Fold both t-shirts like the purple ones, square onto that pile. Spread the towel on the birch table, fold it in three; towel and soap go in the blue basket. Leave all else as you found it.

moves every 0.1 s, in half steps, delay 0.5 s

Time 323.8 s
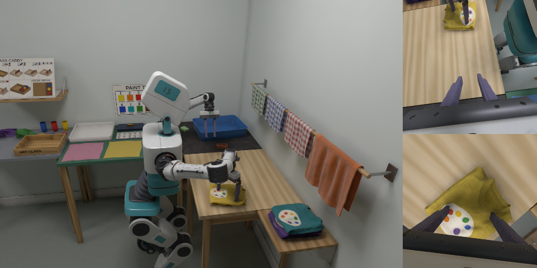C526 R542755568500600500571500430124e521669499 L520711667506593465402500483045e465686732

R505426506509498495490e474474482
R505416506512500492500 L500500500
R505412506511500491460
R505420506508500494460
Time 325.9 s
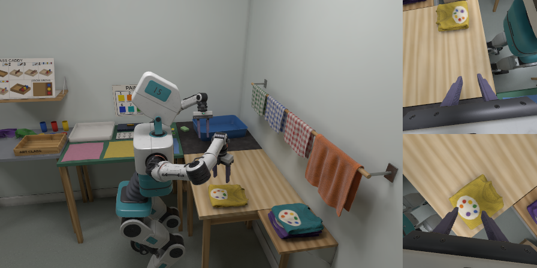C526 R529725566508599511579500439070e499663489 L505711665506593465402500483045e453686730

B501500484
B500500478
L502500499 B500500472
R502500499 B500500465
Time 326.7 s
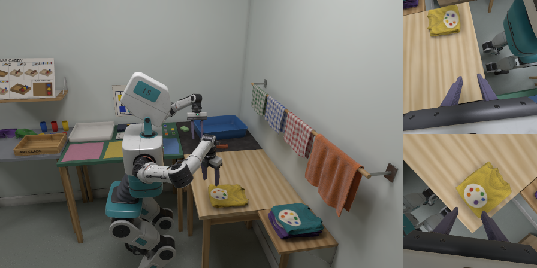C526 R517725558509599511576500435070e481663483 L499711658504593465401500488045e446686726

R499500498 B500500438
L502500499 B500500433
B500500430
B500500427
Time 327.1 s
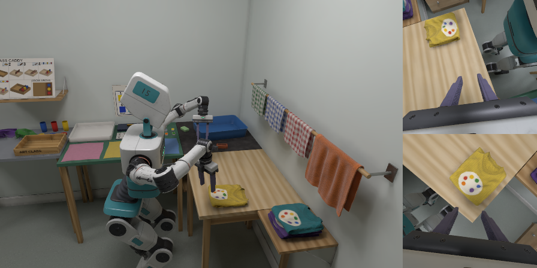C526 R512725544510599509566500425070e467663476 L507711646499593464400500501045e463686721

B500500424
B500500421
L499500498 B500500419
B500500418
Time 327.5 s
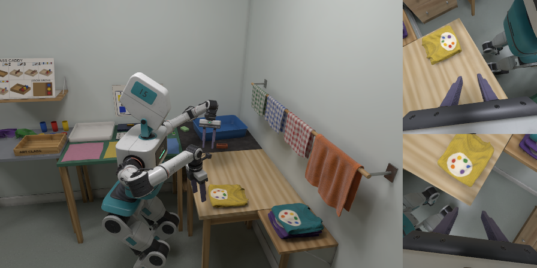C526 R500725526512599507551500414070e444663467 L515711626493593465402500521045e486686709

B500500417
B500500417
B500500417
B500500418
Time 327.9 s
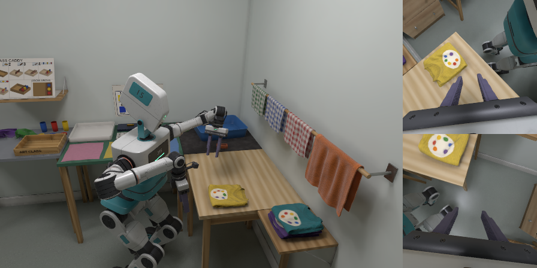C526 R481725507513599504529500404070e413663463 L520711601484593468410500544045e511686688

B500500420
B500500422
B500500424
B500500426
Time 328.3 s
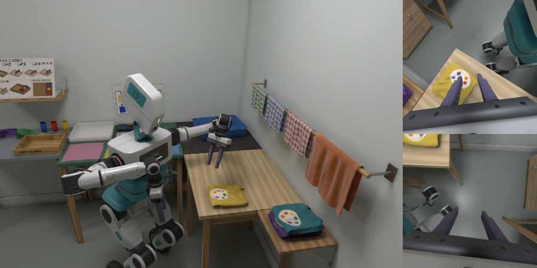C526 R457725492514599501503500400070e380663467 L518711573477593473424500565045e532686660

B500500430
B500500434
L501500502 B500500439
B500500444
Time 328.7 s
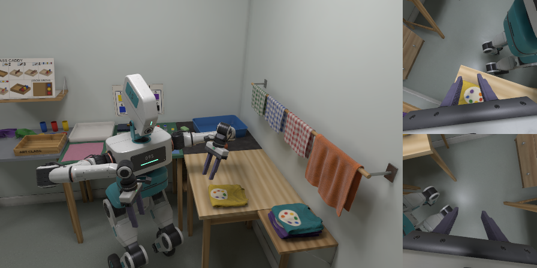C526 R431725484514599497479500402070e350663479 L510711548471593480442500582045e544686628

B500500449
B500500454
B500500460
R502500499 B500500466
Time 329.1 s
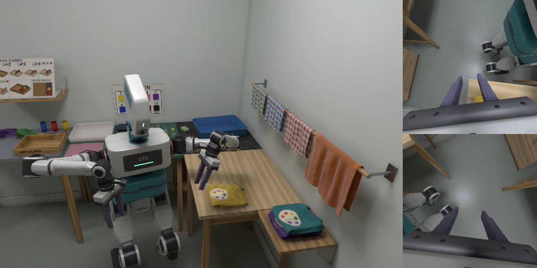C526 R407725483513599495459500409070e327663495 L498711528467593486461500592045e549686599

B500500472
B500500478
R501500502 L501500502 B500500485
R503500500 B500500492
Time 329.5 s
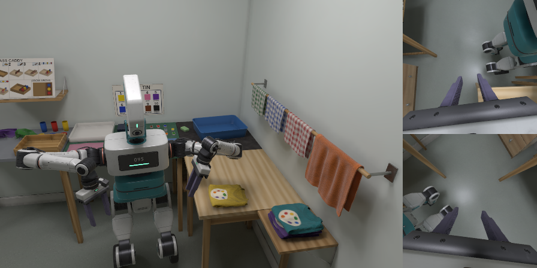C526 R391725485512599493445500416070e312663510 L488711516466594491475500597045e548686577

hold
hold
hold
hold
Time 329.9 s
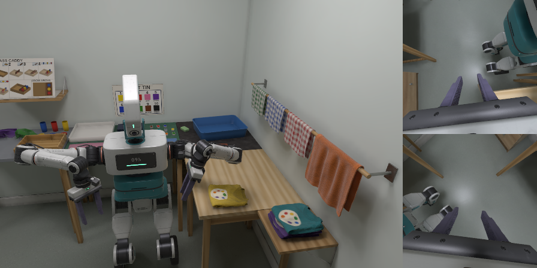C526 R382725487511599492439500421070e305663519 L481711510465594494483500599045e546686565

B502500500
B508500500
B518500500
B529500500
B539500501
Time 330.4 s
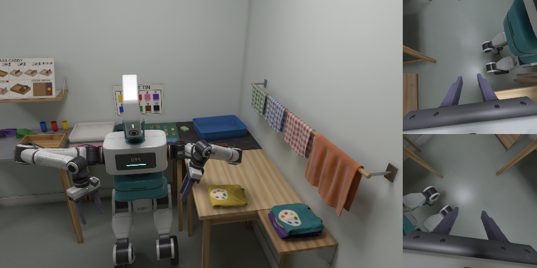C526 R382725487511599492438500421070e305663520 L481711510465593494484500599045e546686563

B547500501
B554500501
B560500501
B563500501
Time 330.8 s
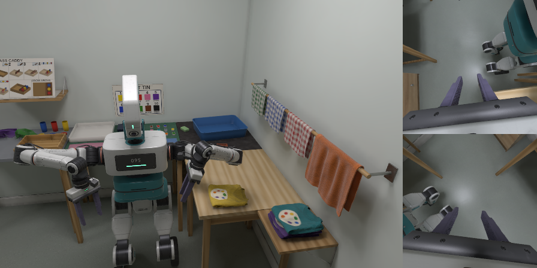C526 R382725483511599491438500421070e305663517 L481711506465593494484500599045e546686560

B565500501
B566500501
B566500501
B563500501
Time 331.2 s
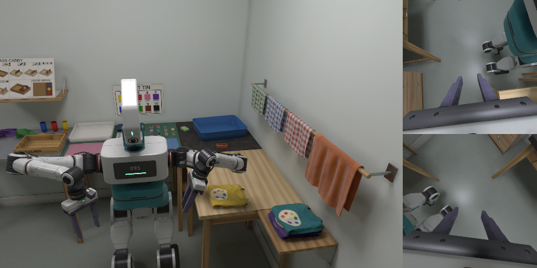C526 R386725464511599492438500421070e309663497 L485711487465593494483500599045e550686540

B559500500
B554500500
B547500501
B538500501
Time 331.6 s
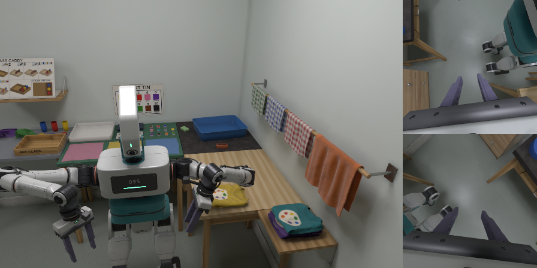C526 R391725435511599492439500421070e314663468 L490711458465593494483500599045e555686512

B529500500
B519500500
B509500501
B503500503
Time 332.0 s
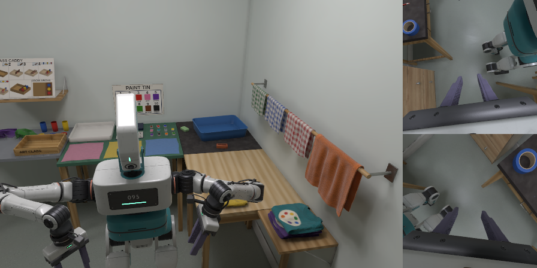C526 R396725409511599492439500421070e319663442 L495711432465593494483500599045e559686486

B502500509
B506500517
B510500526
R502500499 B513501534
